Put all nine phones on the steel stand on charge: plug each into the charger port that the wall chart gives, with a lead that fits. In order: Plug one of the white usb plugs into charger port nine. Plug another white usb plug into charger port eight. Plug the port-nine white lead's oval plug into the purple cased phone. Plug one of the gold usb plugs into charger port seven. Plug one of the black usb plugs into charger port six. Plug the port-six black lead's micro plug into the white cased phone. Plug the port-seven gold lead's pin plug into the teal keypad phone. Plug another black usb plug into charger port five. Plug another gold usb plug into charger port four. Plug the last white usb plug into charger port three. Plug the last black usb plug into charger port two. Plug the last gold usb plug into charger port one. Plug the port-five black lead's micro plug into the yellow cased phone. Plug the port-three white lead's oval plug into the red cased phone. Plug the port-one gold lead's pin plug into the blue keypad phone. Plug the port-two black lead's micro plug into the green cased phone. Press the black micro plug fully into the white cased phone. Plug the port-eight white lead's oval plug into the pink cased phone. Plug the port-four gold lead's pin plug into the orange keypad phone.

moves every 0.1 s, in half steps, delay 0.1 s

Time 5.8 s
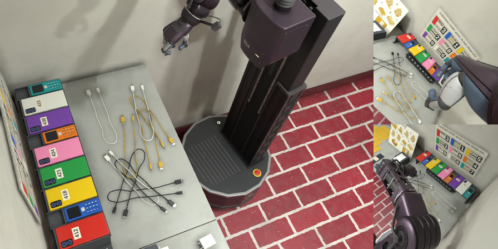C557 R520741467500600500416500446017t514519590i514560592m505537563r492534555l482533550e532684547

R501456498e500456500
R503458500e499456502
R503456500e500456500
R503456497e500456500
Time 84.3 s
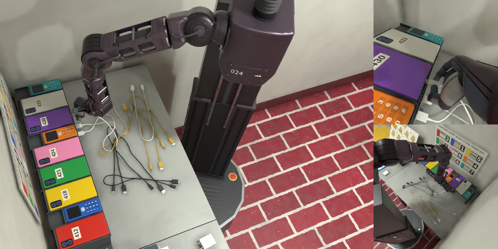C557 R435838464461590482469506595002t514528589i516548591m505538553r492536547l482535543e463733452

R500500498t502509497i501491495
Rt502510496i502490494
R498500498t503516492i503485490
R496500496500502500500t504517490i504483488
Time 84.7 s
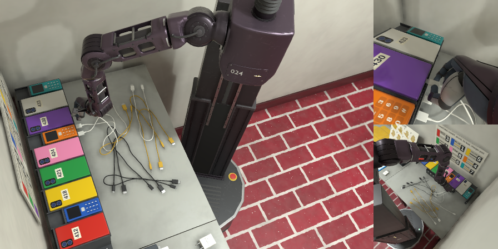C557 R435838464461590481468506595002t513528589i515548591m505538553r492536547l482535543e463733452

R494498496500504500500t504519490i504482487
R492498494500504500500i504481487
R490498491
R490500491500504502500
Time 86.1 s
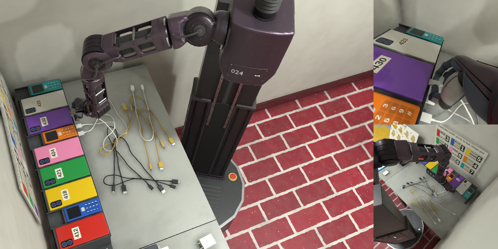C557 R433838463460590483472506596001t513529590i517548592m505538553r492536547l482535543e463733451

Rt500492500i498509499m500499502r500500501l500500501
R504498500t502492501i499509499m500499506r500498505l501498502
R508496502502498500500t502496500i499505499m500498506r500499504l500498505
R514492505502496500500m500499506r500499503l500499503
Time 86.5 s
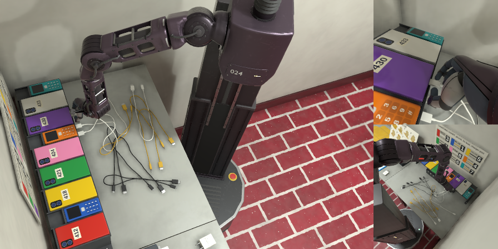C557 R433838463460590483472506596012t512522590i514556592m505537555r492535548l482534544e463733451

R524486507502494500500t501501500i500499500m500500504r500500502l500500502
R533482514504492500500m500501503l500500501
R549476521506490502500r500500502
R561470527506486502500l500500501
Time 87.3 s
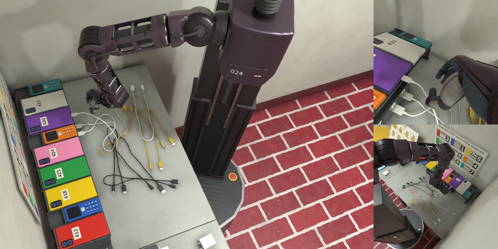C557 R448830470461591483461501592012t514522590i514557591m505537562r492534554l482533548e461728455

hold
Rl500500501
hold
R508502500500506500500
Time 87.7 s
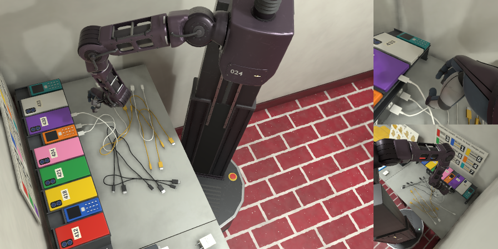C557 R449830470461591483460500592012t514522590i514557591m505537562r492534555l482533550e461728455

R516504503500514500500
R522506505500522500500
R526508505500530500500
R528510507500536500500
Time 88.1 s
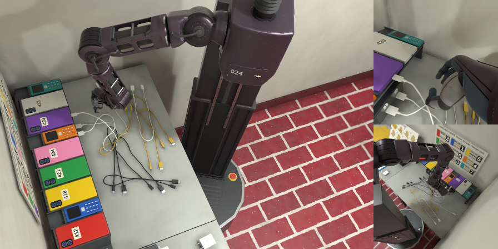C557 R452831471460591488471500596012t514522590i514557591m505537562r492534555l482533550e462729455

R530510508500538500500
R530510508500538500500
R528508507500538500500
R528508505500538500500
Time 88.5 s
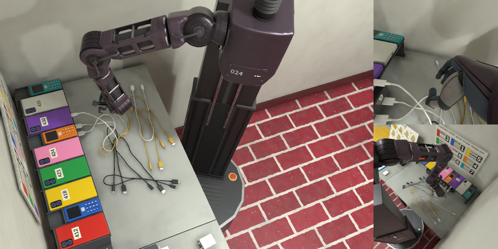C557 R457833473458591499498501600012t514522590i514557591m505537562r492534555l482533550e463731453

R528508507500538500500
R528510507500538500500
R528510507500538500500
R528510507500538500500
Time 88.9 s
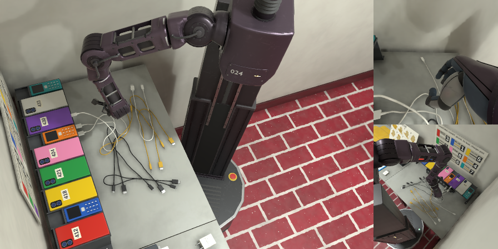C557 R463835475459591510525501597012t514522590i514557591m505537562r492534555l482533550e463733453

R528508507500538500500
R528508507500538498500
R528510507500538498500
R528510507500538500500
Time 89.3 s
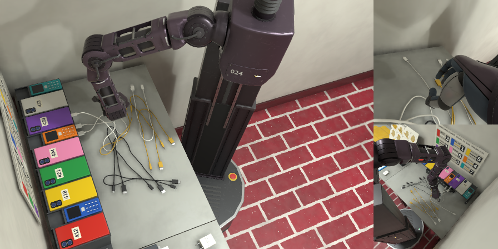C557 R468837478463591521550501586012t514522590i514557591m505537562r492534555l482533550e464734453

R528510505500538500500
R528510507500538500500
R528512507500538500500
R528512509500538498500e506510502
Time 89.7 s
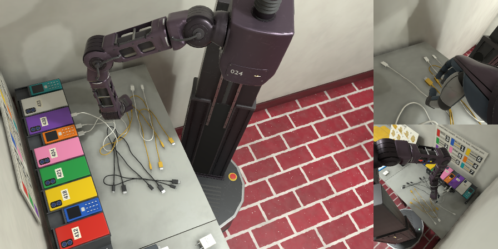C557 R474840479470591530572501570012t514522590i514557591m505537562r492534555l482533550e465736454

R530512510500538498500
R528512507500536500500
R526510507500530500500
R522510507500524500500
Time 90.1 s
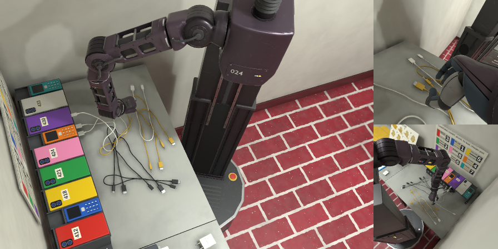C557 R479843482479591537587500549012t514522590i514557591m505537562r492534555l482533550e466738455

R520510507500516500500
R516508505500508500500
hold
hold
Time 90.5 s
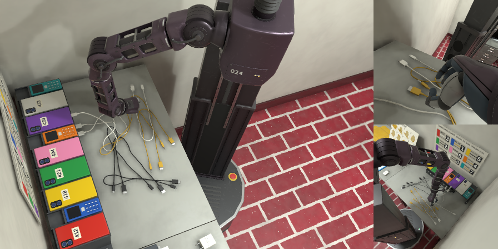C557 R483845483483591539592500540012t514522590i514557591m505537562r492534555l482533550e467740457

hold
hold
R498506508492500500500
R491516520482498497500
R487530527474498495500
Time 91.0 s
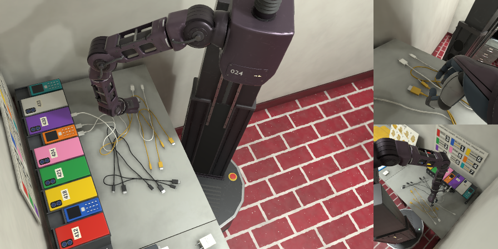C557 R482846484484592535592501540012t514522590i514557591m505537562r492534555l482533550e467740458

R487544527470498494500
R491550522472496497500
R493548514478496499500
R498540504486498499500
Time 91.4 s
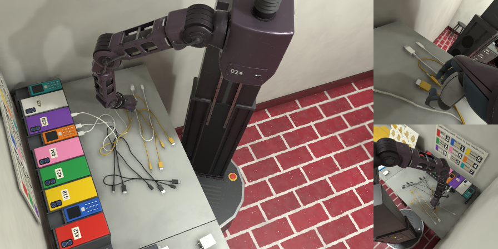C557 R480855489486598517591506541012t514522590i514557591m505537562r492534555l482533550e470745465

R500530502
R502522500
R502514500
hold
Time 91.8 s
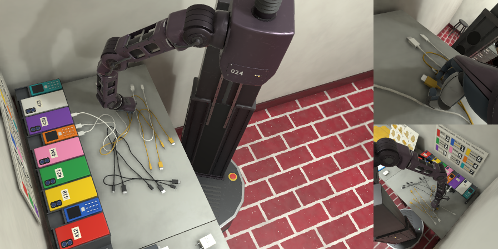C557 R480860489487598513591506541011t514522590i515555589m505537562r492534555l482533550e476751468

Ri499503503
R498510498500500502500i499503504
Ri499504504
Ri499504505
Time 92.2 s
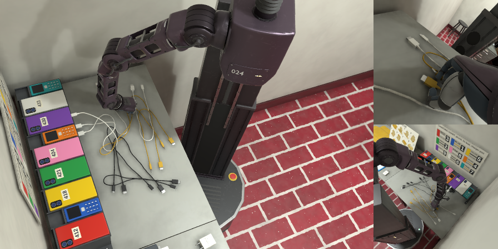C557 R480861489488598513591505541011t514522590i515555589m505537562r492534555l482533550e476752468

hold
R498508502502500504500i499505505
R494504508510498505500i498506505
R487506515514498505500i498506505
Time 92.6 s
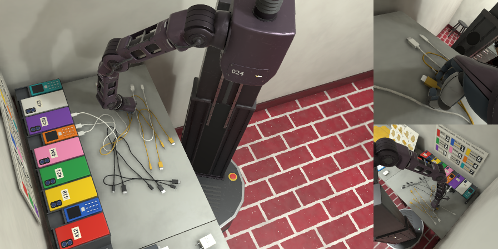C557 R479860490488598515591505541011t514522590i515555590m505537562r492534555l482533550e476752468

R487510519514498505500i499506504
R493512516510498505500
R500512508i500502501
R502512498
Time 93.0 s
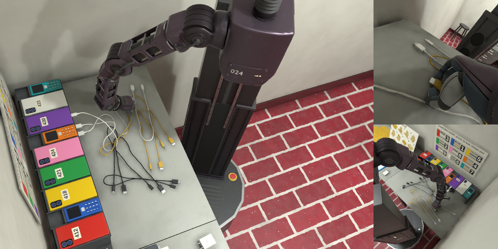C557 R477861493486596523591503542013t514522590i514558592m505537562r492534555l482533550e479755467

R504512492i499502502
R507512486i499502502
R511512479
R513512475r500500501
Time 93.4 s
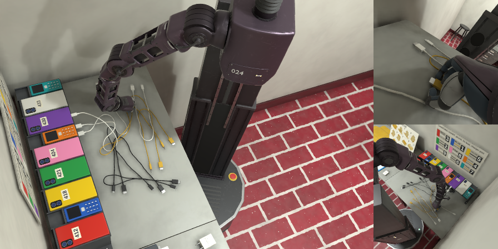C557 R477862493486596524590502543012t514522590i515557592m505537562r492534555l482533550e480756466

R513510477
R511510481
hold
Ri498506504
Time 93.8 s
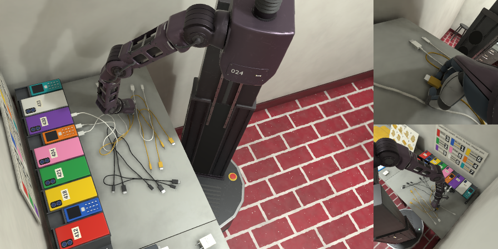C557 R479862490486596524590503543011t515522590i515555591m505537562r492534556l482533550e479756465

Ri497506504
Ri497507504
hold
Rt500504501i499498503
Ri500497502
Ri500496501
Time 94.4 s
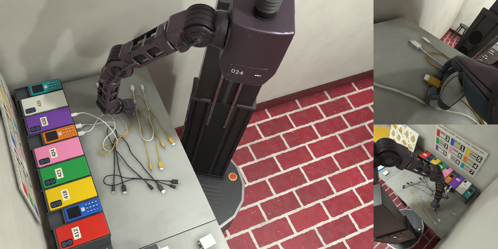C557 R479862490486596524590503543009t515523590i515554591m505537562r492534556l482533550e479756465

Rt500503500i500496501
hold
Rt499499500i500500501
Rt499503499i500497499m500500499r500500498l500500499
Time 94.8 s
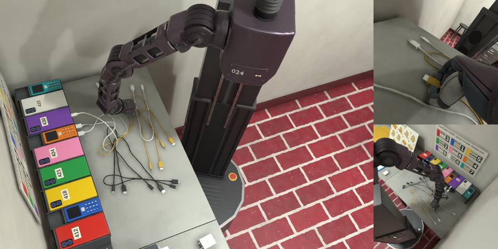C557 R479862490486596524590503543006t515526590i515552590m505537562r492534556l482533550e479756465

Rt500507497i501493497m500500497l500500498
R500506494502500502500t500508497i501492497r500500497l501500498
R500506494510500505500t500508497m500500497l501500498
R500504494516502507500i501492498m500500497r500500498l501500498
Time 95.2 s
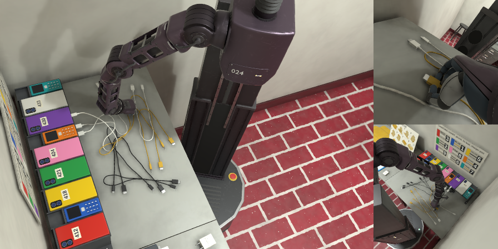C557 R479862490485596525590503543005t516527589i515551590m505537560r492534553l482533548e479756464

R500504492518502507500r500500498
R500502494516502507500
R500496494t500508497i501491497m500500497r500500498l500500498
R502488496504500502500
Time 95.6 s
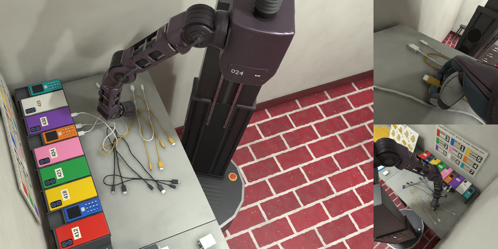C557 R479862490483592535591501542005t515527590i515551591m505537557r492534551l483533546e481758461

R502474496i502491496r500500498l500500498
R502460498504500502500t500505498i501494497m500500498r500500498
R502448498t500504499i501496498l500501499
R502440500r499501499
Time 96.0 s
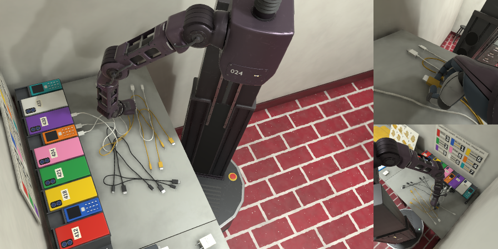C557 R479856489481591537591501542005t515526590i515551591m505537554r492534549l482533544e476753461

R502442498502502500500t500505498i501495498
R504452500t500506497i501494497m500501499r500501499l500501499
R504472498t501507497i501493497r500501499
R502490500
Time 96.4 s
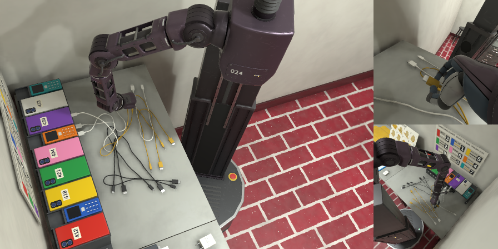C557 R479845489481591537591502542005t515526590i515551591m505538553r492535548l482534543e468741461

Rt501504499i501496498r500501499
hold
Rm500500501
Rt500504498
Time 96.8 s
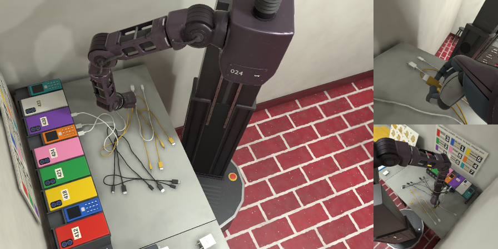C557 R479845490482591538591501542005t515526590i515551591m505538553r492536547l482535543e467740461

hold
R496500492500494500500
R489500481502484500500
R483500473502474500500
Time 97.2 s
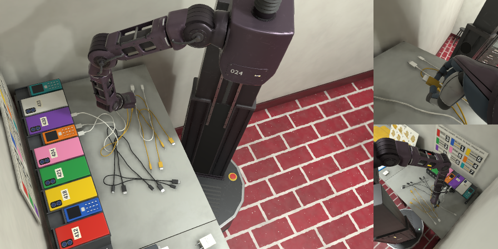C557 R478845489481591537590501544006t515526590i516551591m505538553r492536547l482535543e467740461

R482500467500468500500
R480500465500464500500
R480500465500462500500
R478500465500462500500
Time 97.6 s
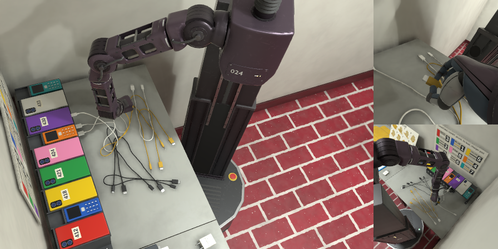C557 R474845482473591532577500564005t515526590i516551591m505538553r492536547l482535543e467741457

R478498467500462500500
R478500467500464502500
R480500467500462502500
R480500467502462500500
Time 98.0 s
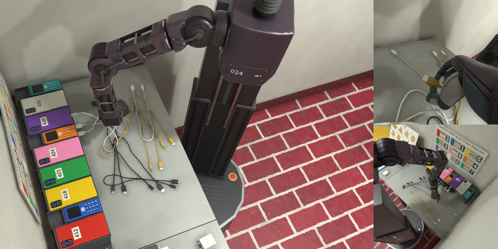C557 R468846475465591523557501582005t515526590i516551591m505538553r492536547l482535543e468742453

R478500467502462500500
R478500467500464500500
R480500467500462500500
R480500469500462500500
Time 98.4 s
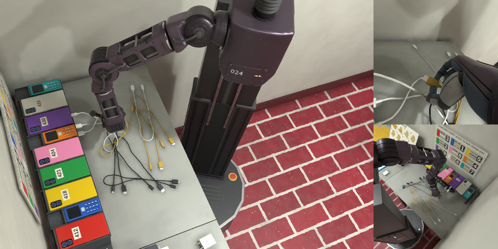C557 R463846468461591514534500594005t515526590i516551591m505538553r492536547l482535543e469742449

R478500469500462502500
R478498467500464502500
R478498467500462500500
R478500467500462500500e503500484
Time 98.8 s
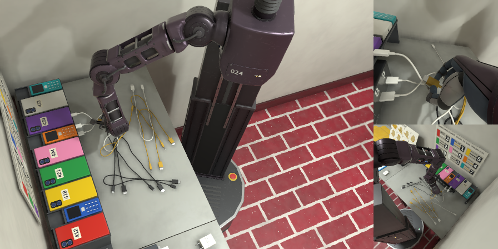C557 R458846461458591503507500600005t515526590i516551591m505538553r492536547l482535543e469743447

R478500467500462500500e503500484
R476500465500462502500
R476498467500462502500
R478498469500466500500
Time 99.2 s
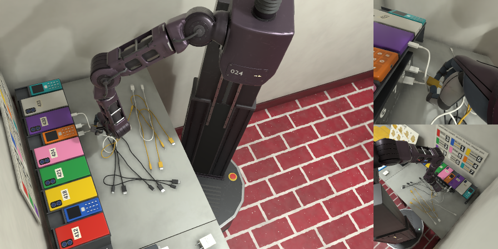C557 R453846454459591492480500598005t515526590i516551591m505538553r492536547l482535543e470743444

R481500473500472500500
R483500475500478500500
R485500477500486502500
R491498483500494502500
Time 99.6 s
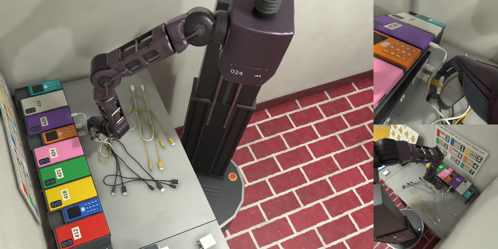C557 R449846448462591484462500592005t515526590i516551591m505538553r492536547l482535543e470743443

hold
hold
hold
hold
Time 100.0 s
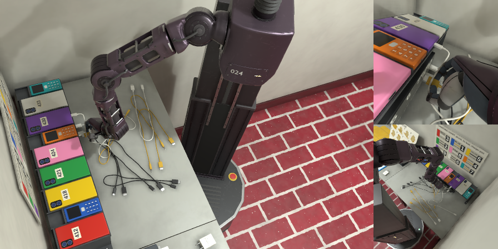C557 R448846447461591484460500592005t515526590i516551591m505538553r492536547l482535543e470743442

R502506500e500506500
R502520500e500520500
R502536498e500536500
R502544500e500546500
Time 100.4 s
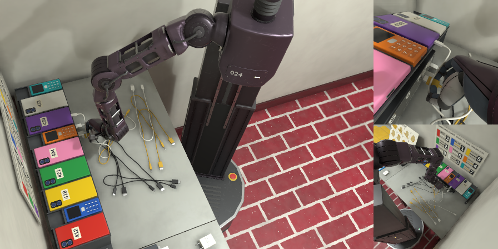C557 R448849447461591484460500592005t515526590i516551591m505538553r492536547l482535543e470745442

R502544500e500544500
R502536498e498536500
R502520498
hold
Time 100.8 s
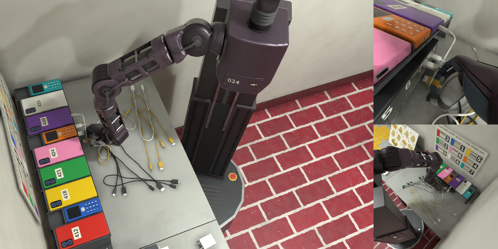C557 R448857447461591484460500592005t515526590i516551591m505538553r492536547l482535543e470754442

hold
hold
hold
hold
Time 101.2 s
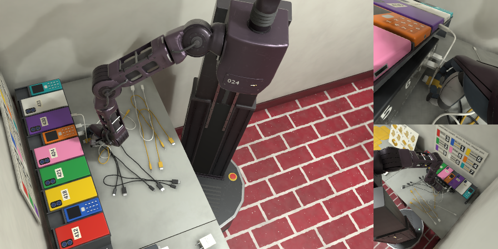C557 R448857447461591484460500592005t515526590i516551591m505538553r492536547l482535543e470754442

R500494500504500492500
R498490498509502484500
R496492498509504484500
R496496498507502490500
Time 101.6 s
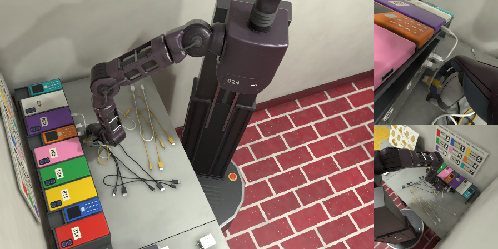C557 R448856447467594487461499592005t515526590i516551591m505538553r492536547l482535543e469753442

hold
hold
hold
R500498498502502500500
R496498496502502502500
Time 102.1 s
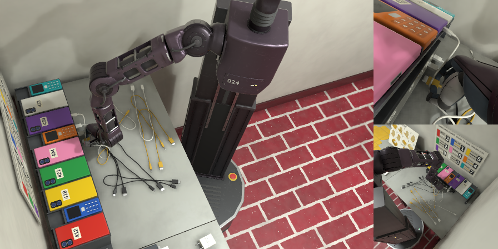C557 R447856447470595489461498592005t515526590i516551591m505538553r492536547l482535543e469752442

R494498496
R494500496
R494500496
R492500496500502500500t500506498i501494498
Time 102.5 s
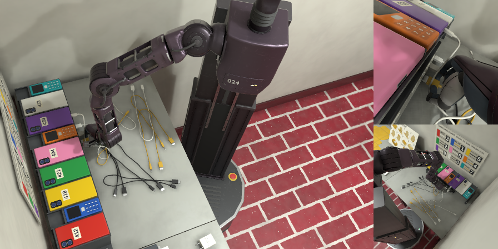C557 R446856446469595490462497593005t515526590i515551591m505538553r492536547l482535543e469752442

R490500495t500507498i501493497
R488500495500502500500t500508497m500500499
Rt502509497i502491496
Rt502510496i502490495
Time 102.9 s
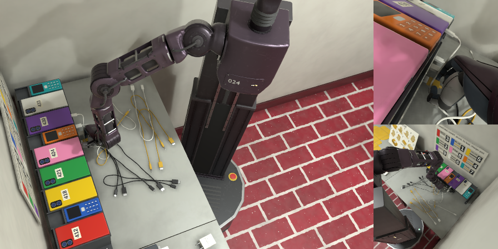C557 R446856446469595491464497593005t513526590i515551592m505538553r492536547l482535543e469752441

R494500498t503511496
hold
hold
R500500500500498500500
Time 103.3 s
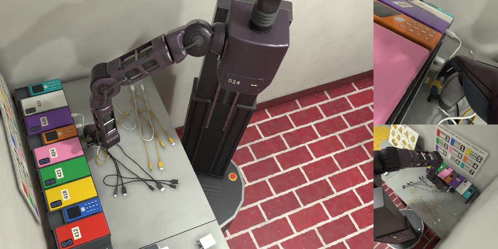C557 R445856446469595491464497593005t513527590i515551592m505538553r492536547l482535543e469752441

R504500502500496500500
R506500504
hold
R500500502
